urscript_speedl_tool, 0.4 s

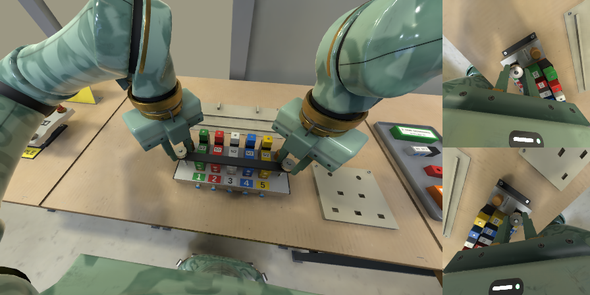R 141 267 149, 0 100 0, 63 0 -78, 25. L -89 267 180, 0 100 0, 78 0 63, 27. Base. Camera 365, 0 82 58, 100 0 0

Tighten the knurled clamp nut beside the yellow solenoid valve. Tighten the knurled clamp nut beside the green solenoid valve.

speedl(in_tool([-0.002, -0.001, 0.000, 0.00, 0.00, -0.01]), a=5) # right
rq_move(171) # right
speedl(in_tool([0.000, 0.000, 0.000, 0.01, 0.00, 0.01]), a=5) # left
rq_move(159) # left
set_base([0.000, 0.000, 0.000])
